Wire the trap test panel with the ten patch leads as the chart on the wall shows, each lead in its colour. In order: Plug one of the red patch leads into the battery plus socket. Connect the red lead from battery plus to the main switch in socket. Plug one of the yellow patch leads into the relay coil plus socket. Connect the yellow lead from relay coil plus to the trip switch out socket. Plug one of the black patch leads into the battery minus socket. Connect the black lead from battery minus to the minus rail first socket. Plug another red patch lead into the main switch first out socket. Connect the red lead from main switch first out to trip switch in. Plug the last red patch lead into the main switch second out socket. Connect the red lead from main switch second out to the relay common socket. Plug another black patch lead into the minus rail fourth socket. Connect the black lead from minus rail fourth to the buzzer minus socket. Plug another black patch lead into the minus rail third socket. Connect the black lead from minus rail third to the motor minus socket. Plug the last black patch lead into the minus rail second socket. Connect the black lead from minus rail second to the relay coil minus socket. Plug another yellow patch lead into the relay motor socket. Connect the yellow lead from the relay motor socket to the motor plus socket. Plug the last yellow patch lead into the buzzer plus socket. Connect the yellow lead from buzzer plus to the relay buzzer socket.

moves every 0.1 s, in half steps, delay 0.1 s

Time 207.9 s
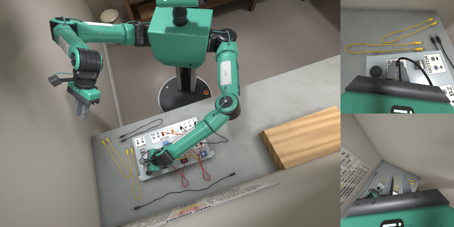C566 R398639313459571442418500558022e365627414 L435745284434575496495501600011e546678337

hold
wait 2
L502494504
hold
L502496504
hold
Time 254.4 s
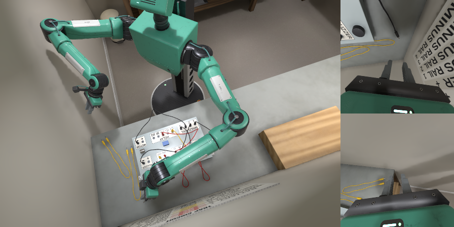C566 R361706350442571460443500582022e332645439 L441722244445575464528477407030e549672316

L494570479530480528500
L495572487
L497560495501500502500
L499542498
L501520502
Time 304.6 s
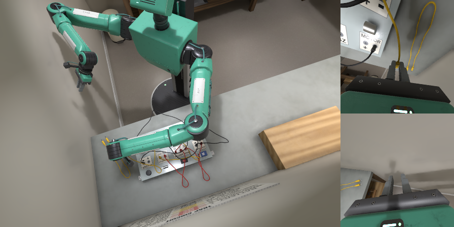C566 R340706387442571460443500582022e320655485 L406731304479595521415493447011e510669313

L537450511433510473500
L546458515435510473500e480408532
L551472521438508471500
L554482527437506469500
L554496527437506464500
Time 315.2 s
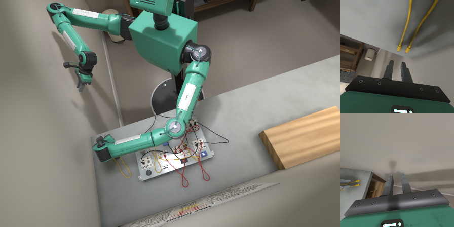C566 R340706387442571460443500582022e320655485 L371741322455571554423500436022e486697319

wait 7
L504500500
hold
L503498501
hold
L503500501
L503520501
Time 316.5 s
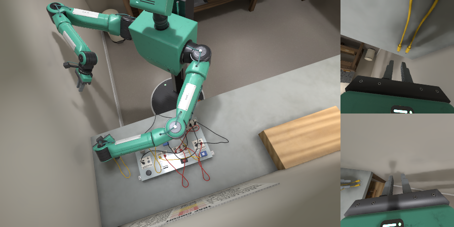C566 R340706387442571460443500582022e320655485 L371742322455571554423500436022e486697319

L501540502
L500548504503500501500
L501544502
L503534501
L503524501
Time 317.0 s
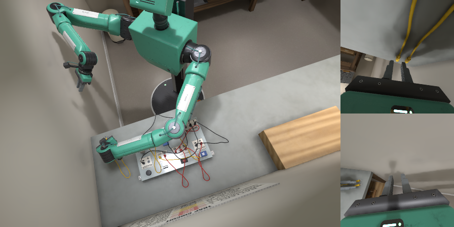C566 R340706387442571460443500582022e320655485 L371752322455570555423501436022e485703321

L503516501
L503510501
L503504501
hold
hold
L503502501498500501478
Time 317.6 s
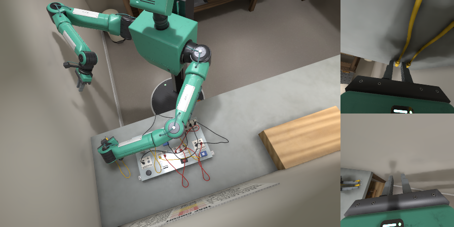C566 R340706387442571460443500582022e320655485 L371755322455570555423500436022e484705321

hold
hold
hold
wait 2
L506472499
L510440497
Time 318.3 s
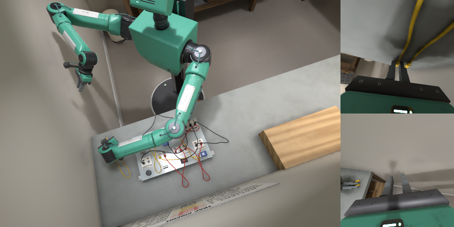C566 R340706387442571460443500582022e320655484 L371755322455570555423500436011e484705321

L515402495496500500500
L523386493491502500500
L533390486471506505500
L545404477450510507500
L562424468436516506500
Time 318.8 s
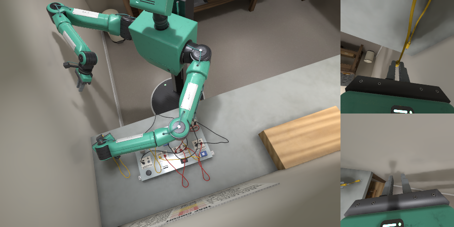C566 R340706387442571460443500582022e320655485 L375732320454575548422492438011e492691316

L576440459429518502500
L588462453429520498500
L600478449429522493500
L606490449430522486500
L608494448432522481500e574450505
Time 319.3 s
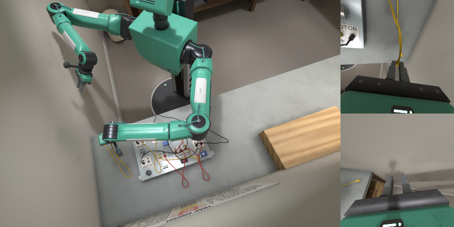C566 R340706387442571460443500582022e320655485 L396719309458591501414460468011e513671313

L608496448432522476500e567454509
L606498449435522473500e559464510
L603502450436520467500
L596508454440516465500
L584518462450512467500
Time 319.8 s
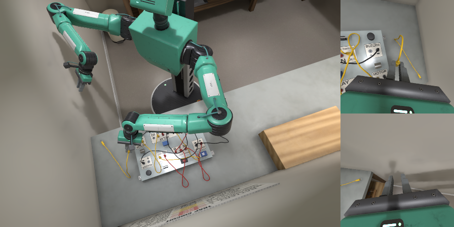C566 R340706387442571460443500582022e320655485 L424719295472584453404474510011e532660315

L568528470461508471500e513498503
L549542477475504481500e511508499
L535550485489502492500e512524496
L523554493e504526496
L514548497
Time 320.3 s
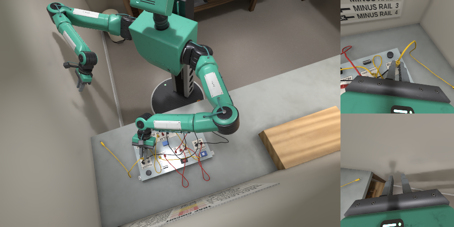C566 R340706387442571460443500582022e320655485 L440728287484571431402499522011e538661315

L508538498
L504528500500500500500
L503514501
hold
hold
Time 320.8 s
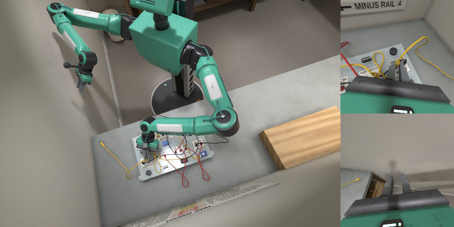C566 R340706387442571460443500582022e320655485 L442737286484570431402500522011e538666315

hold
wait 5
L500500500
hold
hold
L501498502
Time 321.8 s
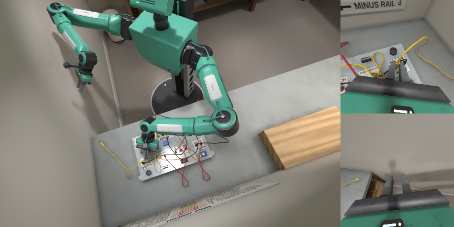C566 R340706387442571460443500582022e320655485 L442737286484571431402500522011e538666315

hold
L501500502
L501510502
L503520501499500498500
L503524501
L501520502
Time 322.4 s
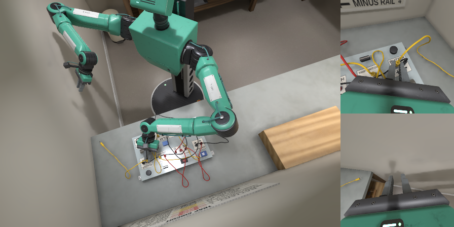C566 R340706387442571460443500582022e320655485 L442740286485570431402500522011e537667314

L501518502
L501520502
L500522500
L500522500
L500522500e490504498
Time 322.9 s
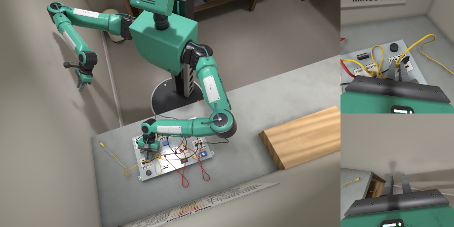C566 R340706387442571460443500582022e320655484 L442744286485570430402501522011e536670314

L500524500
L502522499
hold
hold
L502522499
L502524499
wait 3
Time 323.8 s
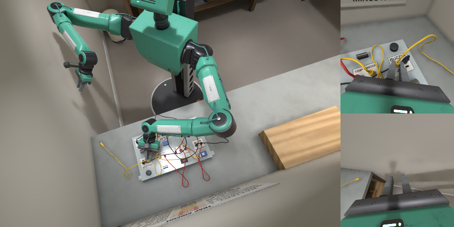C566 R340706387442571460443500582022e320655484 L442745286485568429402500521011e535670314

L501506502
L501490502
L501478502
L501468502
L501466502
L501474502
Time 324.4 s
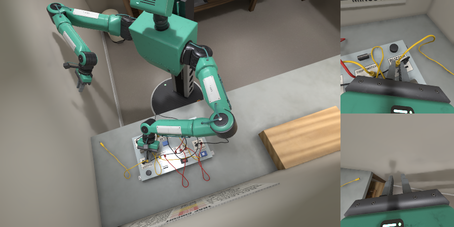C566 R340706386442571460443500582022e320655485 L442742286485571431402501522011e537668314

L500484500
L502488499
hold
hold
hold
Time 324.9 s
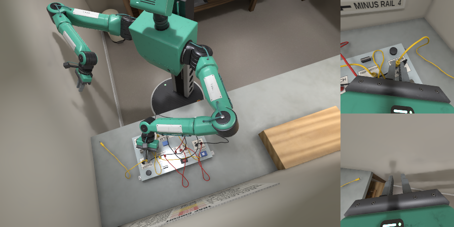C566 R340706387442571460443500582022e320655485 L442738286485570431402500522011e538666314

hold
hold
L501498502
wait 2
L502508499e493498499
L504516498497500499500
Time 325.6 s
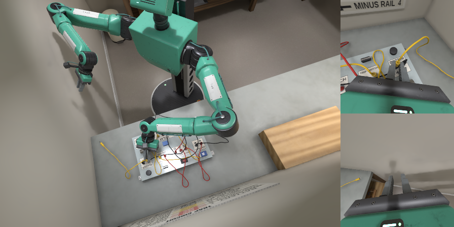C566 R340706387442571460443500582022e320655485 L442738286485570431402500522011e538666314

L504516498
L503514501
L500508500
L499504503
L496500509
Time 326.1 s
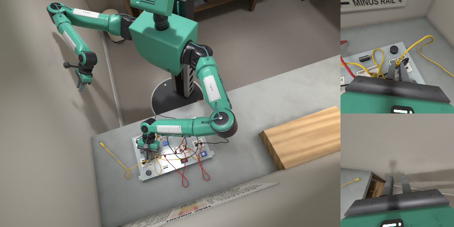C566 R340706387442571460443500582022e320655485 L442741286485570430402501522011e537668314

L490500516
L488498520
L487500522
L493500513
hold
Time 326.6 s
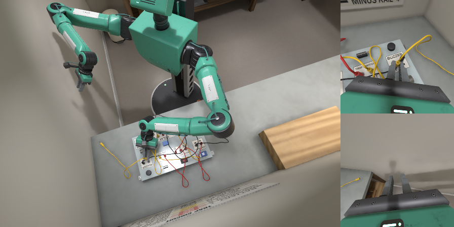C566 R340706387442571460443500582022e320655484 L439741289485569429402501522011e533668314

L504496496
L510494488
L514494484
L514496484
L511496490
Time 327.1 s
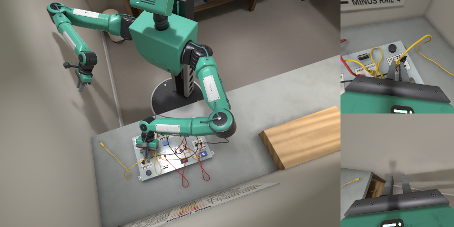C566 R340706387442571460443500582022e320655485 L441741287485570430402501522011e535668314

hold
L501498502
hold
hold
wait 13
L503486501
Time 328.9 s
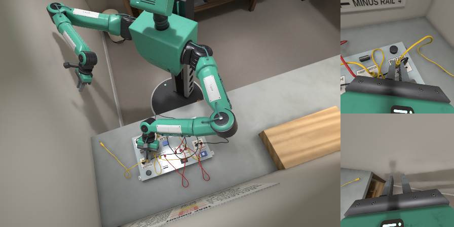C566 R340706387442571460443500582022e320655485 L442741286485570430402501522011e537668314

L503474501499500503500e502484504
L501468502
L499468503
L496476509
L492486515
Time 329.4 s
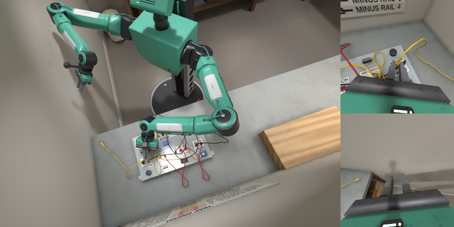C566 R340706387442571460443500582022e320655485 L442734286484569430402500522011e538665315

L491500518
L492510515
L494522510
L499528503
L503528501
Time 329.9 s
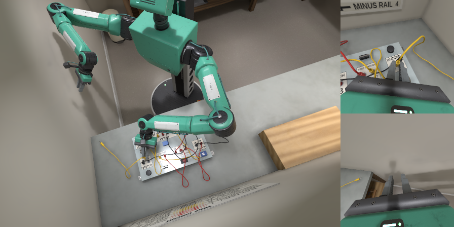C566 R340706387442571460443500582022e320655485 L439737289484569430402500522011e535665314

L503522501
L508512494e502502499
L512504485
L517500480
L519500479
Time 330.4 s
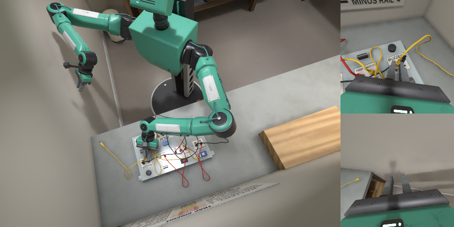C566 R340706387442571460443500582022e320655484 L441741287484569430402500522011e535667314

L517498480
L517498480
L510498488
hold
L497494508
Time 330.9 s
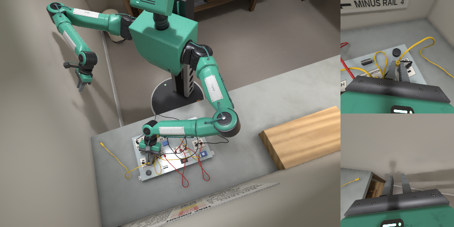C566 R340706387442571460443500582022e320655485 L444741283484569430402500522011e540668314

L494492514
L490492516
L490494516
hold
hold
